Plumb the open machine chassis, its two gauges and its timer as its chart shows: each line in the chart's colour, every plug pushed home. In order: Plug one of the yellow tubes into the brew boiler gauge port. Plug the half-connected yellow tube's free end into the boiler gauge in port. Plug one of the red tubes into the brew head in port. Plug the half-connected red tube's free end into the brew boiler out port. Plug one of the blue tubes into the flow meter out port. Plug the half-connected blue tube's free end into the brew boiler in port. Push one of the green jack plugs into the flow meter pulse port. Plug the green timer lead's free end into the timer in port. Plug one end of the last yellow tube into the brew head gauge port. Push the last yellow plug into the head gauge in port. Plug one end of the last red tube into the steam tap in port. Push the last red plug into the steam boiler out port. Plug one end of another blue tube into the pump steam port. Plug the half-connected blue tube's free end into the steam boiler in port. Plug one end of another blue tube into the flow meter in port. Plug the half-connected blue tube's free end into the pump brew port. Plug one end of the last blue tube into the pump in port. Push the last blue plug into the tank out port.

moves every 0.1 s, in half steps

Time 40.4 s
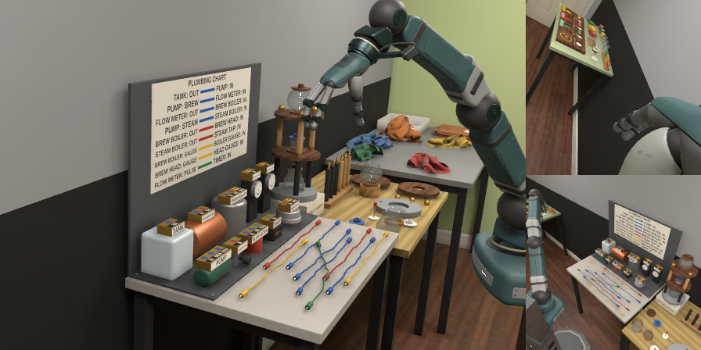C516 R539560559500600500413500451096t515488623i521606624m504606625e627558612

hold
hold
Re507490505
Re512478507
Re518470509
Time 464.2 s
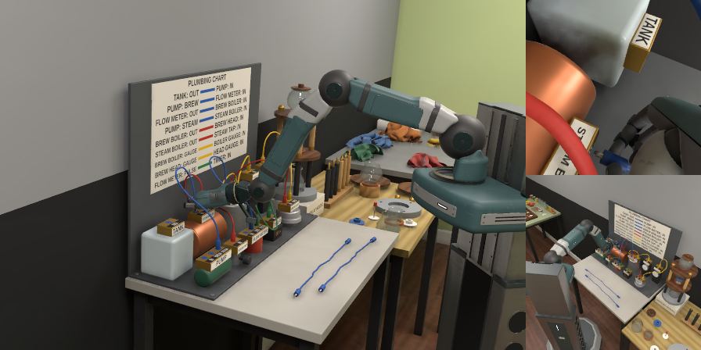C516 R456655699447538576417494445000t513537605i519557608m506545563e551558664

R503502503503500508500
R503500503502500507500
hold
hold
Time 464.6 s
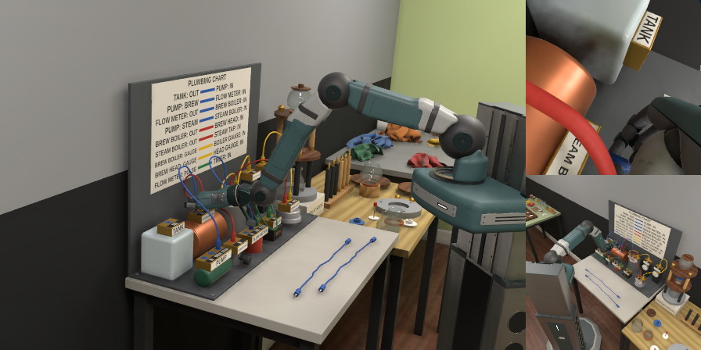C516 R457655700445534576417490445000t513537605i519557608m506545563e551560664

R500502500
hold
hold
hold
R500502500501500503500
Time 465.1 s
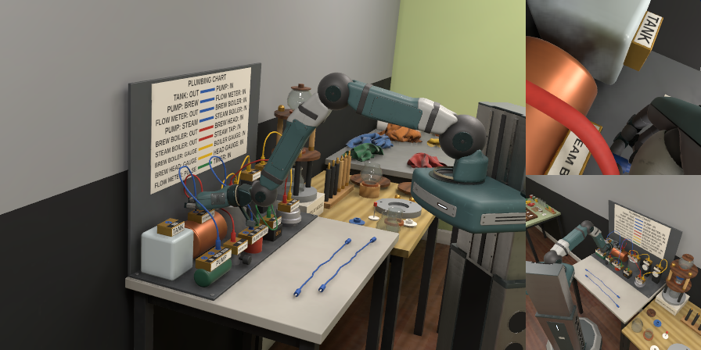C516 R456656700445534576417490445000t513537605i519557608m506545563e551560664

R499504502502500505500
R499508502
R500508500
R504512500504500495500
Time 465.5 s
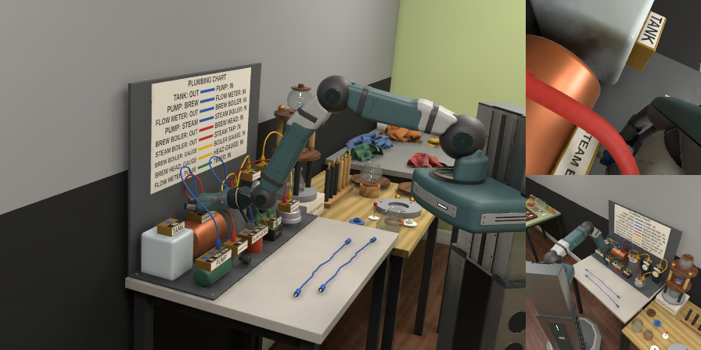C516 R456657700445532577417489445000t513537605i519557608m506545563e550562665

R506516500505498491500
R506518502505498491500
R506520502504500491500
Rt507524482
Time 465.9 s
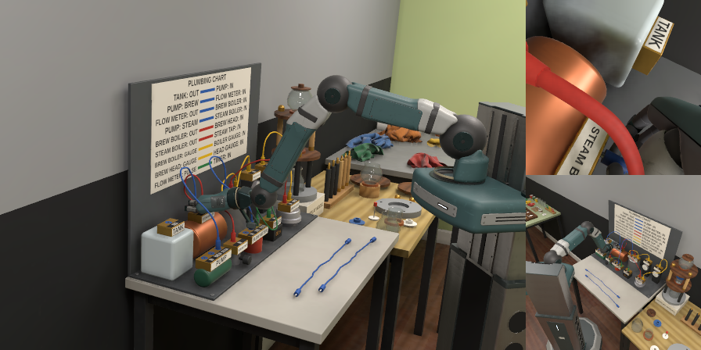C516 R457657700445532577418495444000t513537605i519558608m506545563e550562665

hold
hold
R507516503
hold
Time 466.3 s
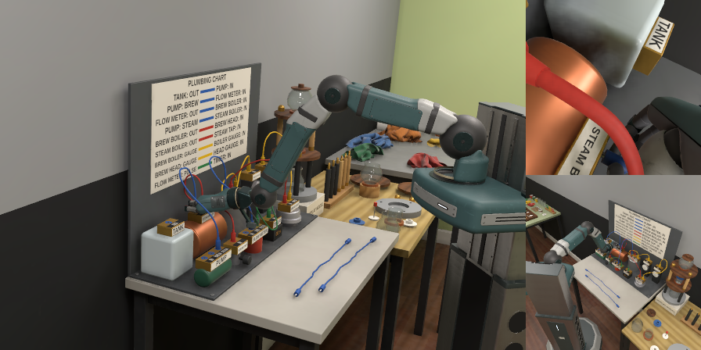C516 R457658700445532577417495444000t512537605i519558608m506545563e550561665

hold
R507520503
R509524504
R509528504
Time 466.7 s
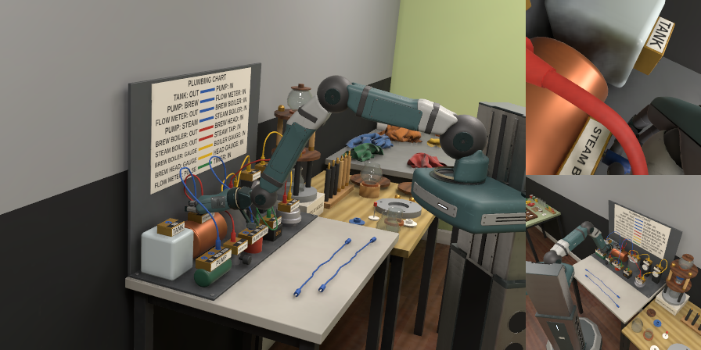C516 R457658700445532577417495444000t512538604i518558608m506545563e550562665

R511532504
R511532504
R511530504t509523484
R511530504
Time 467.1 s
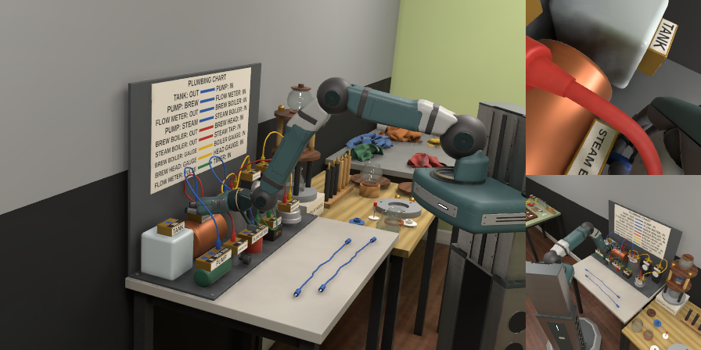C516 R457659700445532577417494444000t512538604i518559608m506545563e550563665

hold
hold
R506518502
R500508500
R496500499501498496500
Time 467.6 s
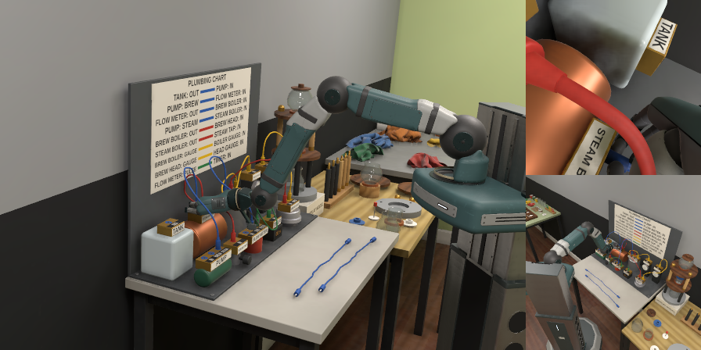C516 R457659700446533577417495444000t514538604i518559608m506545563e550562665

R494494498
R494494498
hold
hold
hold
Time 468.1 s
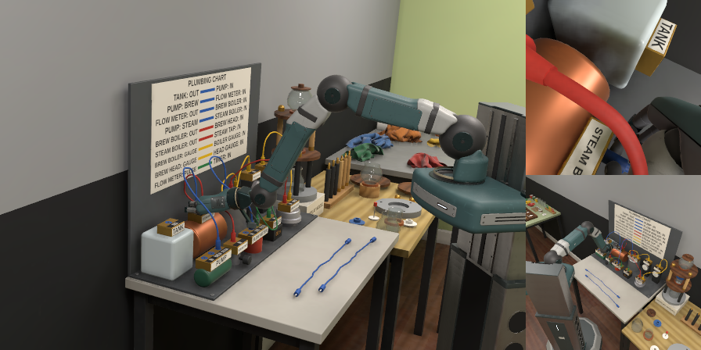C516 R457658700446533577418497443000t515537605i519558608m506545563e550561665

Rt503513492i503485491
Rt500501500i500499500
Rt500498500i500502500
Rt500496501i500504500
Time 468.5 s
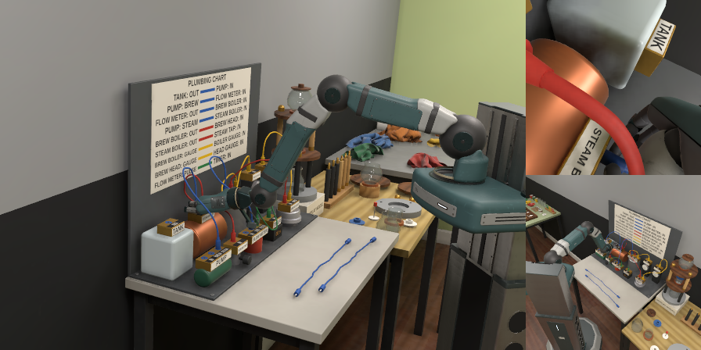C516 R457658700445533577418496443003t515534605i518560608m506545563e550561664

Rt500491501i499509499m500499503
Rt501490501m500499506
Rt502494500i499505499m500498507
Rt502499500i500501500m500499507
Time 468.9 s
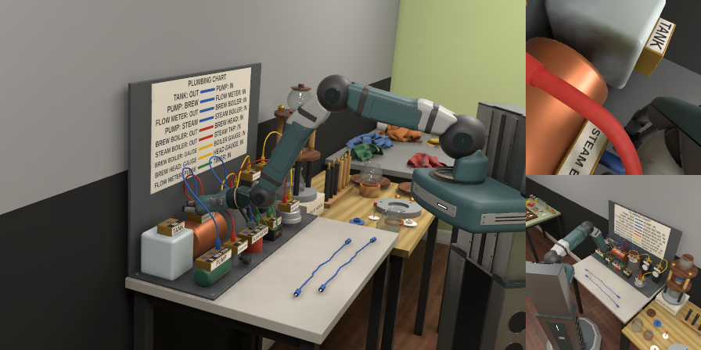C516 R456658700445533577418496443016t516525606i517568607m506543570e550561664

Rm500500505
Rt501502500
R504498495
R512496485500498500500m500500501
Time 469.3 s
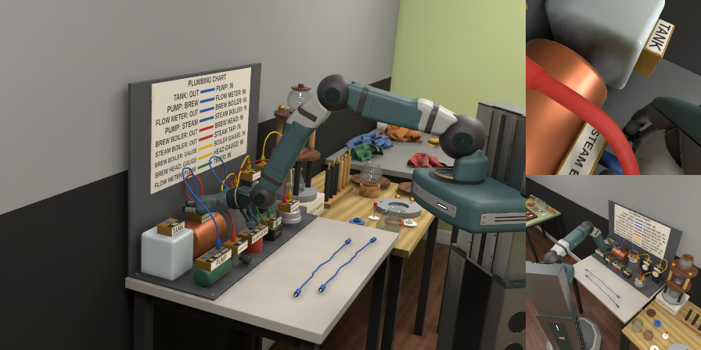C516 R457658699445533577418496443014t517527606i518567608m506544573e550561664

R519494477
R528494477500498500500
R541494477500498500500
R558494477
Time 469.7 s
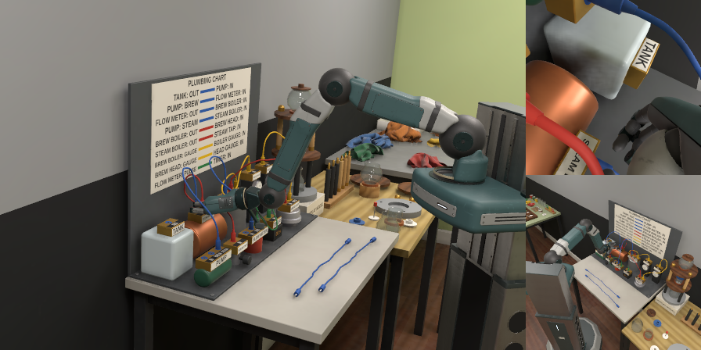C516 R464656694444533576419496442013t517527606i518567608m506543574e551557663

R576494475
R592492471
R602492468500500500500
R605492467500498500500t500499500
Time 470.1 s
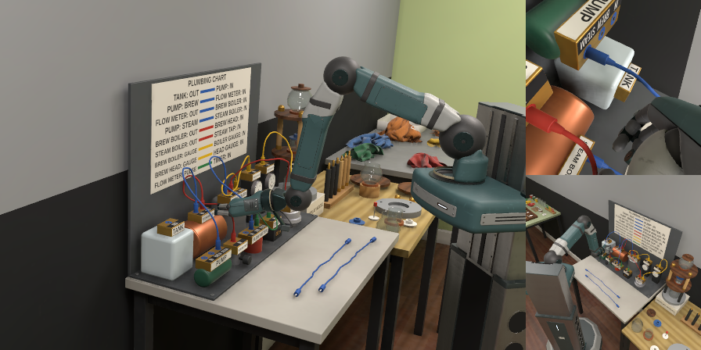C516 R483655687443533575419496441013t517527606i518567608m506543574e553549661

R605490467
R604490469
R603494466494500500500
R596502462479502498500
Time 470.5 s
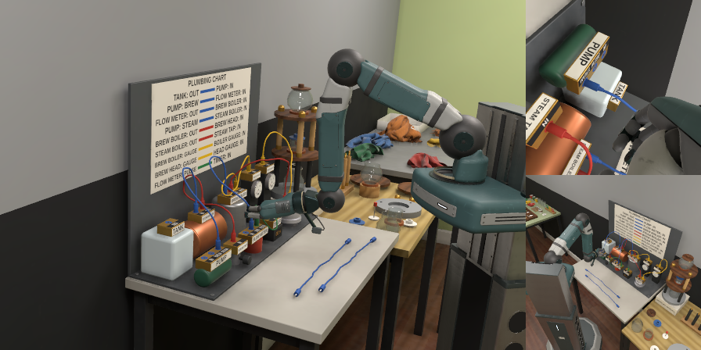C516 R504653679443536574420494441014t517527606i518567608m506543574e555544660

R582514459465506495500
R560522461453510493500
R541528464447514493500
R530530466445516492500
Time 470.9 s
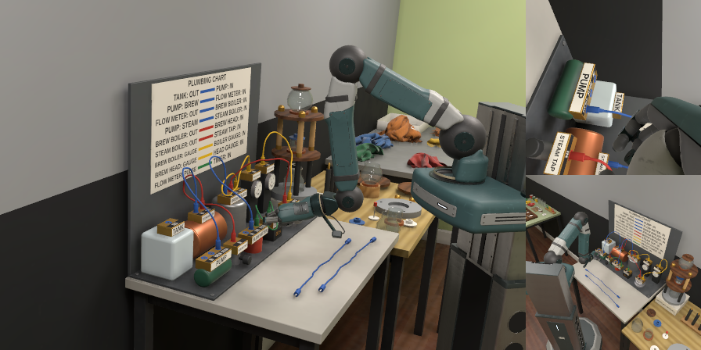C516 R516659671450561562415479452014t517527606i518567608m506543574e556541657

R526532465446518490500
R524532466446520490500
R524532466447522488500
R524532466449524489500
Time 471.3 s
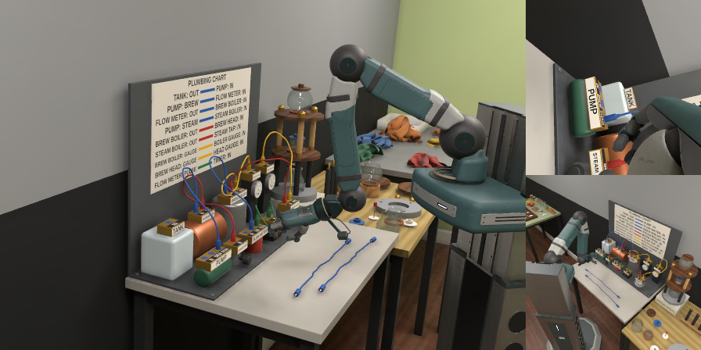C516 R522666663463584540408472475014t517527606i518567608m506543574e556541655

R525532467449526487500
R525534467449528487500
R524534466451528488500
R524536466454530487500
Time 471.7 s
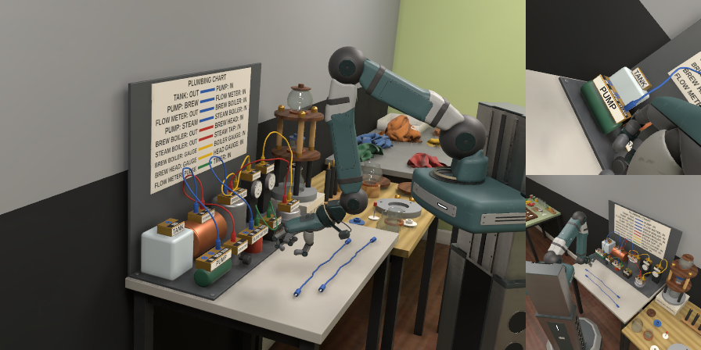C516 R527674655476596513403475503014t517527606i518567608m506543574e555542653

R526538465454532485500
R526538465454534485500
R525538469458532486500
R521540472464530486500
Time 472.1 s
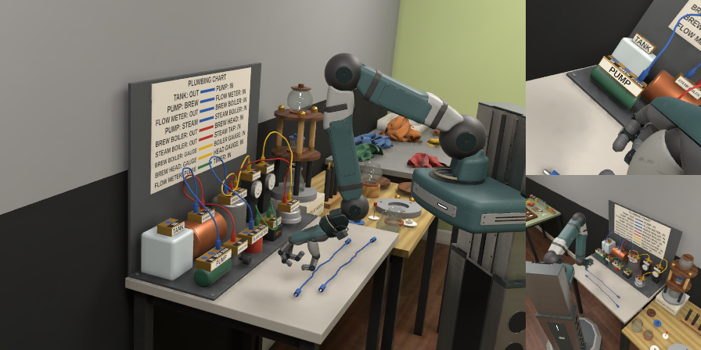C516 R533682648486598487405491531014t517527606i518567608m506543574e553546651

R517540479474524490500
R513542483481516493500
R508540490489510496500
R504532495494506498500
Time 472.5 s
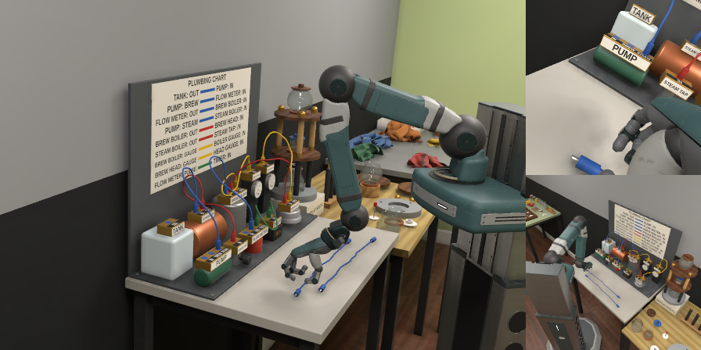C516 R535690644489597477409499542014t517527606i518567608m506543574e550554649

R503520499
R500508500
hold
hold
R500500500
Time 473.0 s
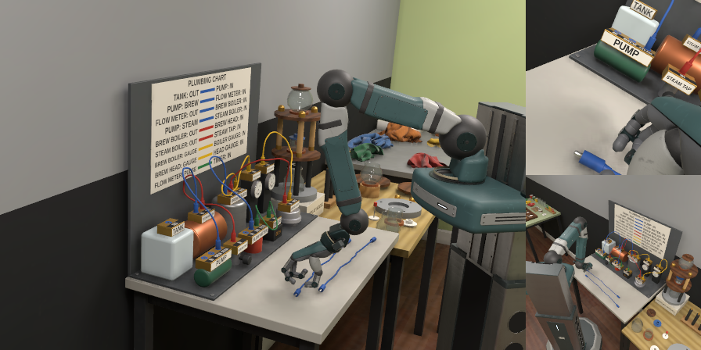C516 R535692644489597476409500542014t517527606i518567608m506543574e549556649

R497504497501498498500
R494510489501494498500
R493514485501494498500
R494518487500496500500
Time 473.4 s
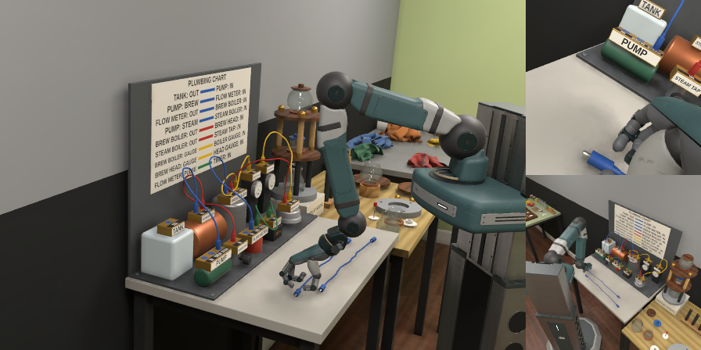C516 R534694642490597477408501540014t517527606i518567608m506543574e548557648

R497518492500498500500
R499518497500498500500
R500512500
R500506500
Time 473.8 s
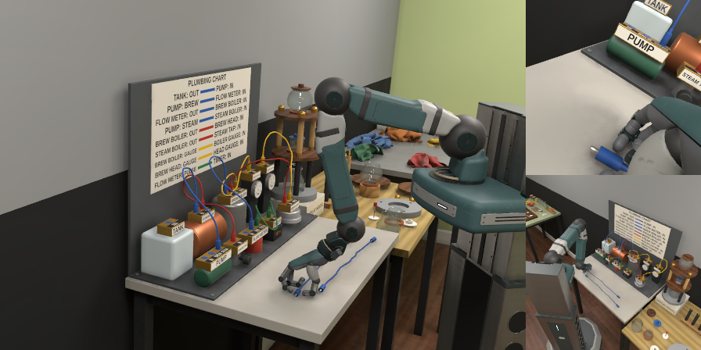C516 R534697641491597477408500539014t517527606i518567608m506543574e547561647

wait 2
Rt500505500i500495500
hold
Ri500495500
Ri500495500
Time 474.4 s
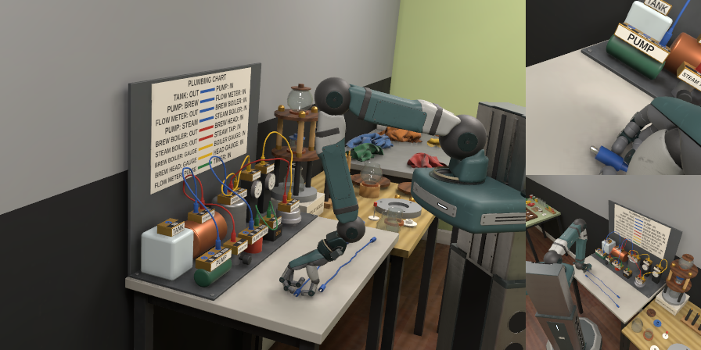C516 R534697641491597477408500539008t518531606i518563608m506543574e547561647

Ri500495500
Rt500502500i500495500
Rt500503500i500495500
Rt500499500i500499500
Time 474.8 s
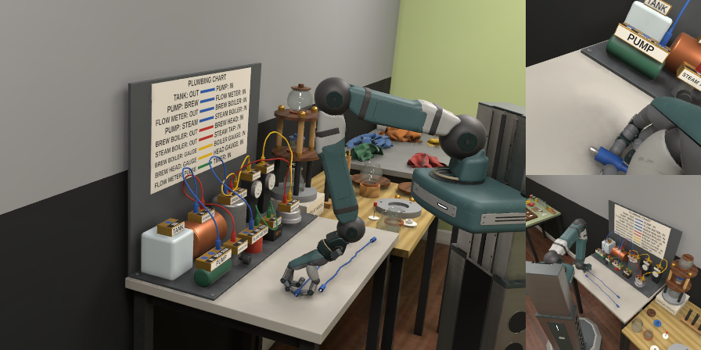C516 R534697641490597477408500539004t517532606i518558608m506543574e547561647

Rt500501499i500498499m500500499
Rt501504498i501497497m500500497
Rt501505498i501496497
Ri501496498m500500497
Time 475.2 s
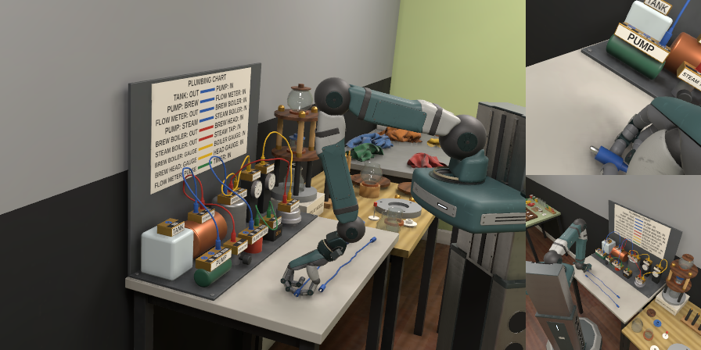C516 R534697641491597477408500539002t518533606i519558607m506543572e547561647

Rt500503499i500496499m500500497
Rt500501500i500498500m500500497
Rm500500497
Ri501497499m500500497
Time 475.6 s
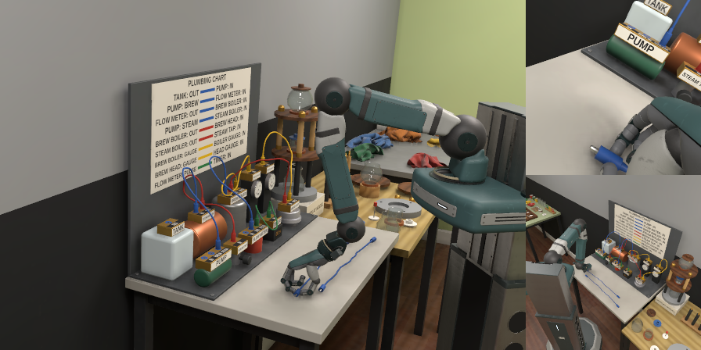C516 R534697641491597477408500539002t518534606i518558608m506544568e547561647

Rt500502499m500501498
R498492499t500506497i501493497
R498478499502498501500t501512494i502487493
R497462503506494502500t501514492i503485491m500500499
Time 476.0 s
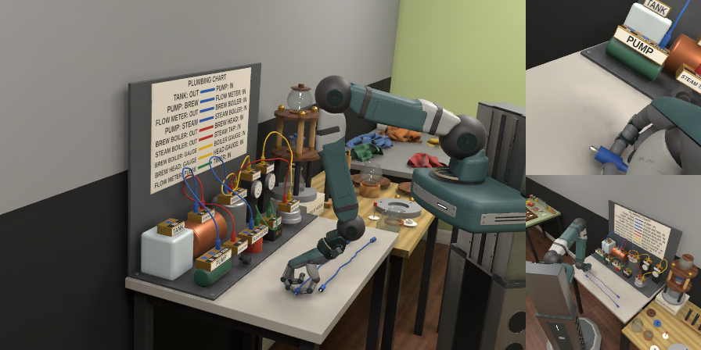C516 R534695641491597477408500538002t518534606i519557608m506544566e548559647

R493452508510490506500t501511495i502489494m500500497
R485450511518482509500t501508496i501492495
R479454516527474513500m500501498
R476458519535468515500
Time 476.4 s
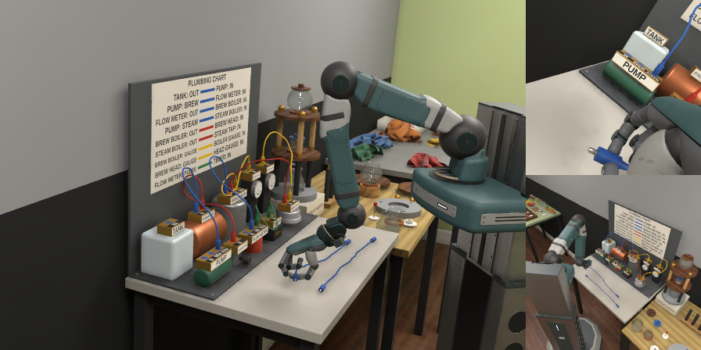C516 R531686644487598488404490526002t517534606i520557608m506545563e551550648

R472460522540466518500
R472462523544464519500t501509496i500490495
R470464523547466518500
R472466523547466518500t502511494i502489493
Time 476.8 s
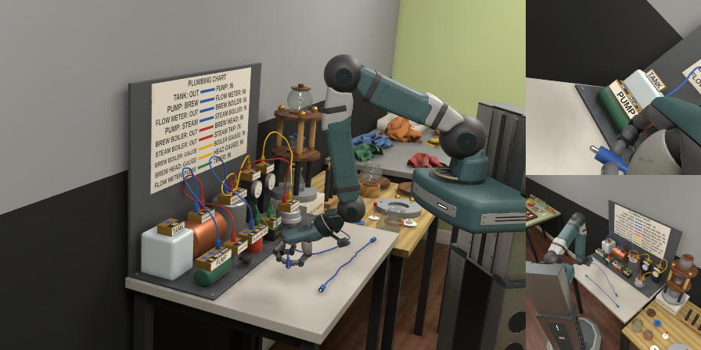C516 R525678650475596513403475496002t518534606i518557608m506545563e552546649

R471466525549470517500t502509495i502491494
R472468530551472517500t502511494i503489493
R470470534553474518500i502489494m500500499
R468474539554478516500
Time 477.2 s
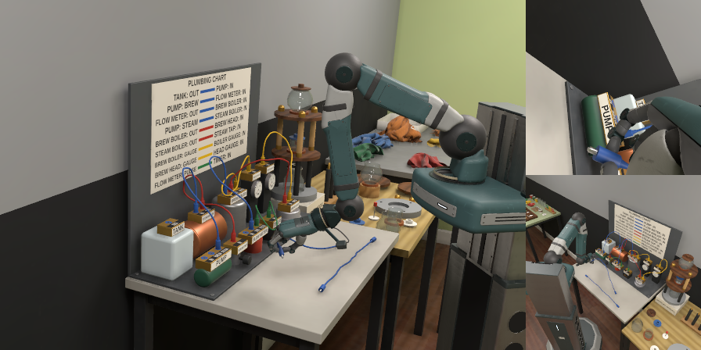C516 R518670656458582539410471466002t518535605i523557607m506545563e553546651

R467476543556480515500t502513493i498487492
R467482554557484513500t501509496i501490495
R465488564559488514500i502491495
R463494574557494513500t501508497i502492496
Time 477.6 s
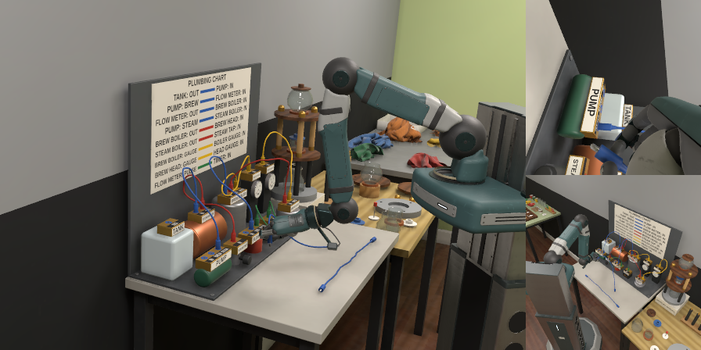C516 R511665668446557562418480446002t519534606i518557607m507545562e552550655

R462500582556498511500
R462504584548502508500t500508496
R464506578537504503500t500510494i501490494m500500501
R467504569523506502500t501512493i502488492
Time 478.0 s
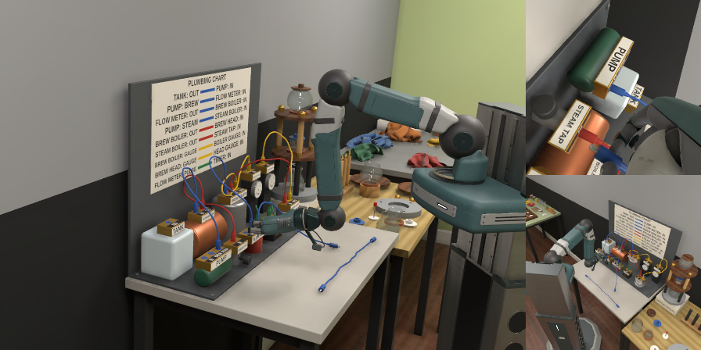C516 R503665685444530577419495442002t518534606i519557608m507545562e551558663

R468504563510508502500t501514492i502486491
R473504554502508501500t502516491i504485490
R478506545500508500500t501515492i503485491
R486506537500506500500t501514493i503486492m500500499
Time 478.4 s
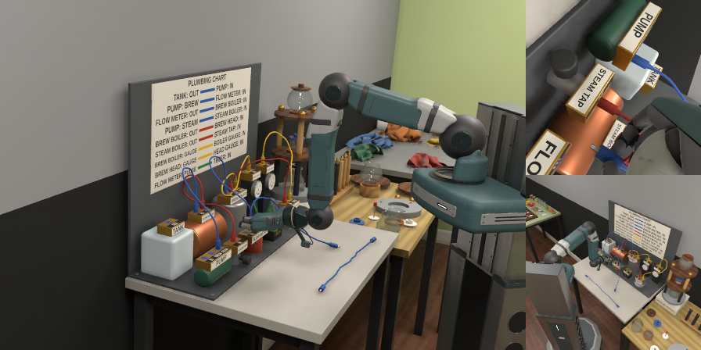C516 R497666697448525582415498447002t518535605i519557607m506545563e552561669

R487508534500506500500t500510496i502489495
R488508532t501509496i502490495
R491506529500504500500i502490495
R495504519
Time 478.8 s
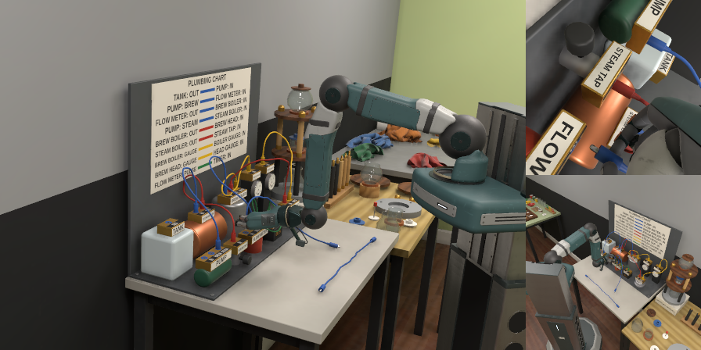C516 R495667703451525583413498450002t518534606i519557608m507545562e553562672

hold
R499500502498500499500
hold
R500500500500500500500
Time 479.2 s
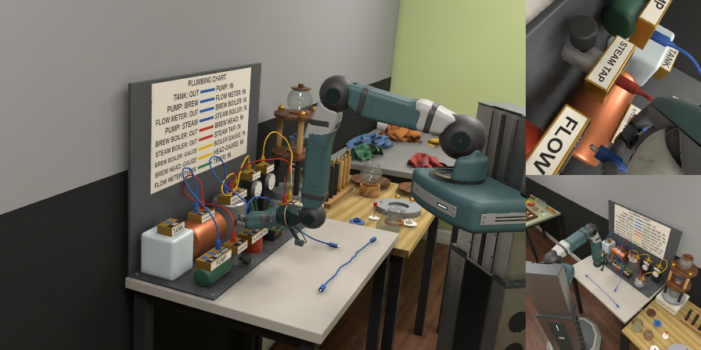C516 R494667704452526584413498451002t518534606i519557608m507545562e553562672

R500502500502500501500t501512494i503487493m500500501
R503506499506498500500t501513493
R503510499508498501500
R500510500508498501500i503486492
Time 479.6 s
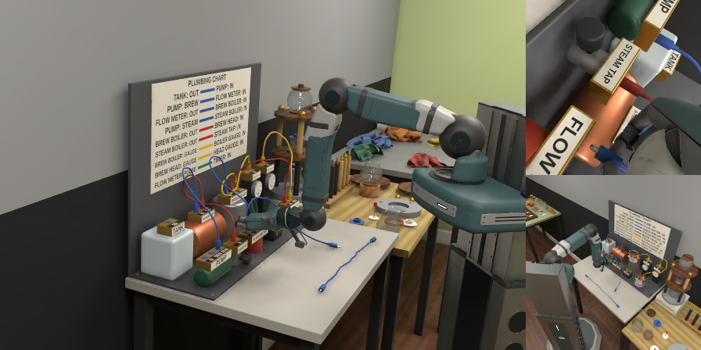C516 R495668704451523584413499450002t518534606i518557608m506545563e552565672

R500506500506500502500
hold
hold
R500500500500500500500
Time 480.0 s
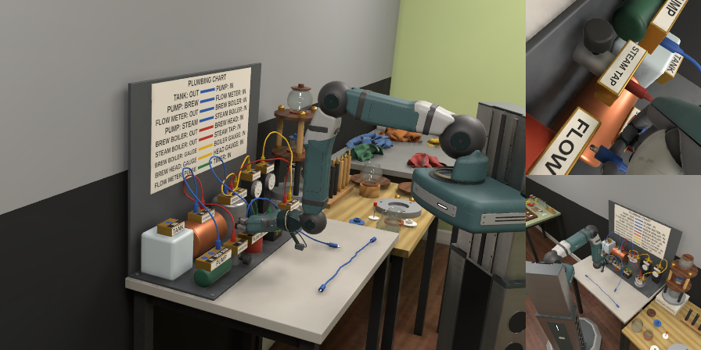C516 R495669704451520585414499450002t518534606i519557608m506545563e552566673

hold
R498502499
R498506499499500497500
R498508499
R500510500
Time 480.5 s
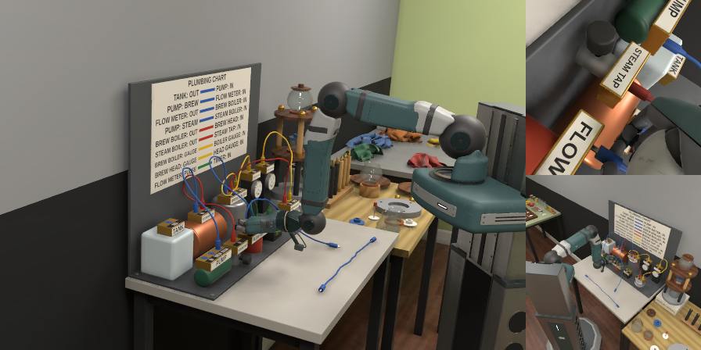C516 R494670704451521584414500450002t518534606i519557608m506545563e552567672

R502512501
R504514501t501515492i503485491
R506518502t502517490i504483489
R506520502t503520488i504480487
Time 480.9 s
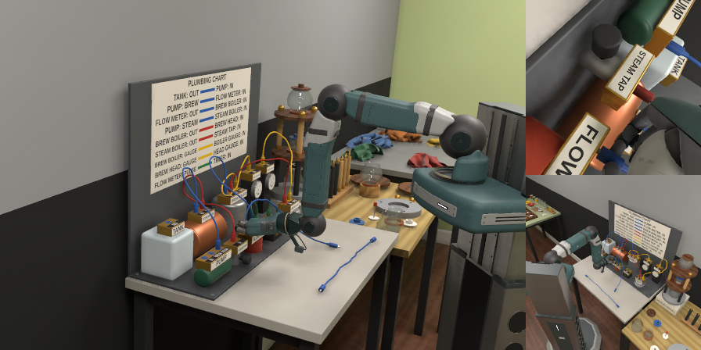C516 R495672705451521585413499450001t516535605i518557608m506545563e552569673

R506524502501500498500t504522487i505478485
R506524502t505524485i506476482
R507526503t507526483i507474479
R507530503
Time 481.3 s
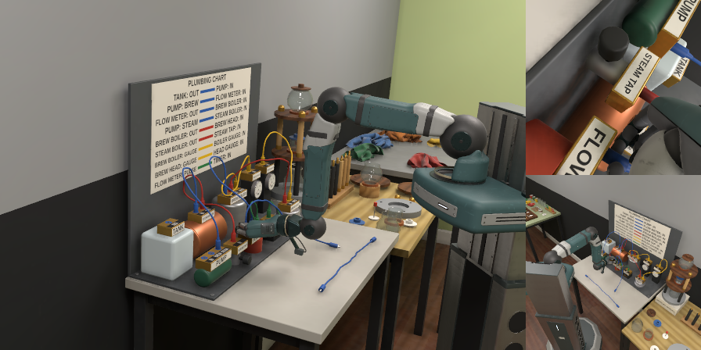C516 R495674705451521585413499450000t514537604i518558609m506545563e552571673

R507532503t508524484
R507524503
R507522503500500496500
hold
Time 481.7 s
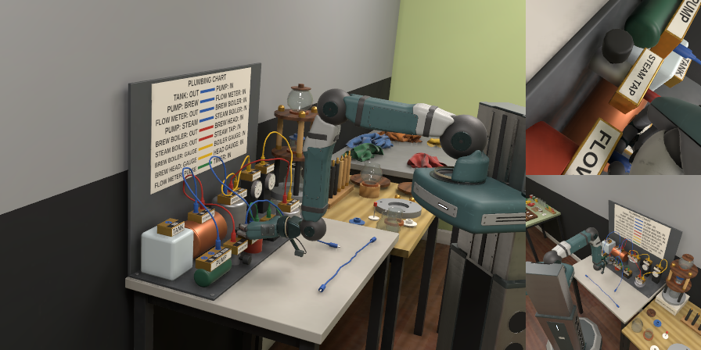C516 R495674705451521585413499450000t513538603i518559609m506545563e551572673

R507522503501500496500
R504516500
R501508498
R497502497501498496500
R495496496
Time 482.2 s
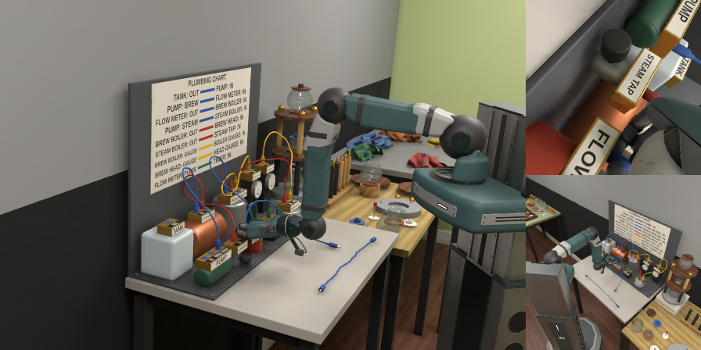C516 R495674705451521585413499450000t514538604i518558609m506545563e552571673

R495494496
hold
hold
hold
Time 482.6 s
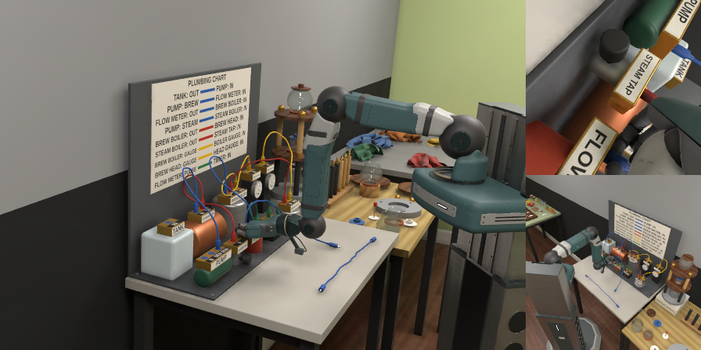C516 R495674705451521584414501450000t515537604i518557609m506545563e552570673

Rt506523486i506476481m500500501
Rt504511496i503488491m500499505
Rt503496501i500504498m500500507
Rt502491503i499510499m500499509
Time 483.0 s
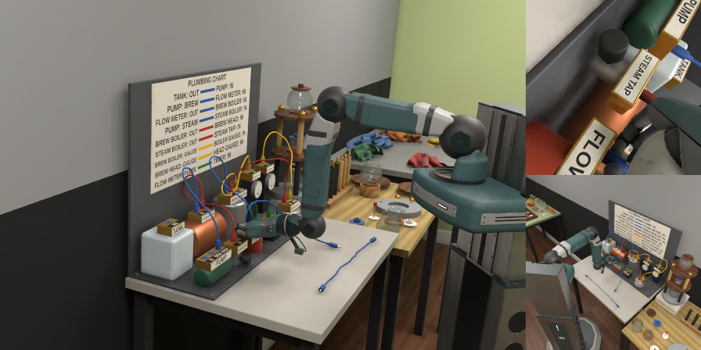C516 R494673704451521584414501449003t516534605i518559607m507545569e551570673

Rt502490503i499511499
Rt501491502i499507500m500499504
Rt501497499i500502500
R502500501t500501499
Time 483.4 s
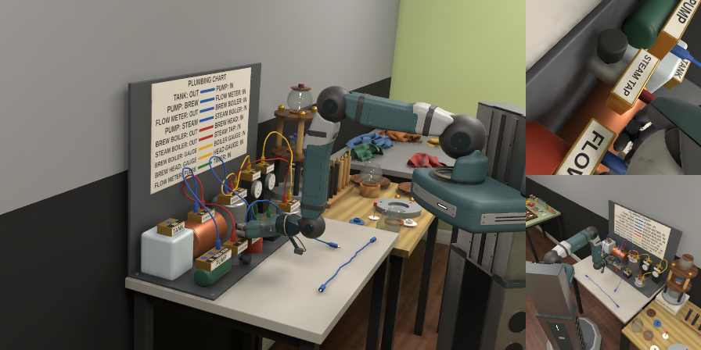C516 R494673704451521584414500449016t518525607i517568607m507543574e551570672

R502500501
hold
R504498495
R511496483500498500500
R517494472500496500500
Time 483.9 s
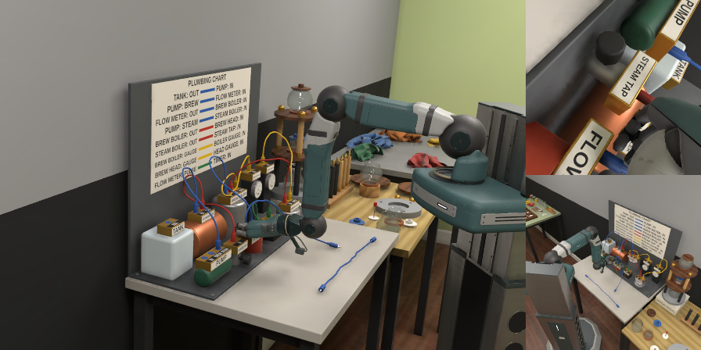C516 R496673703450521584414500449014t517526607i518568607m507543574e551569672

R523490468500496500500
R534486462500496500500
R549482455500494500500
R566478450501494492500
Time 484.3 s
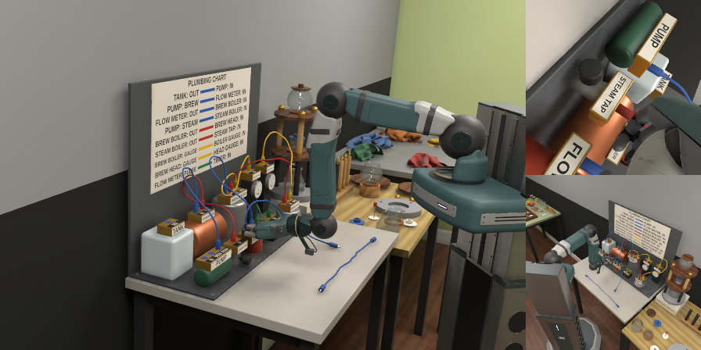C516 R502670695447522582416501446014t517526607i518568607m507543574e551566669

R582470454500494477500
R587470469500496460500
R582474488500496449500
R571478504501496442500
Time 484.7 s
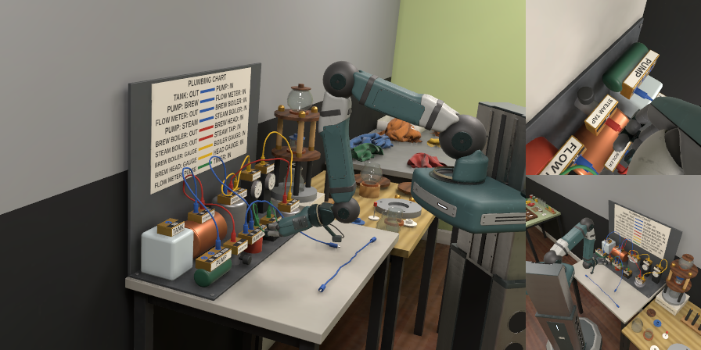C516 R519665688451534580421521443014t517526607i518568607m507543574e555550667

R566480512498496439500
R562482517496496438500
R559484520494496438500
R558484522489496438500
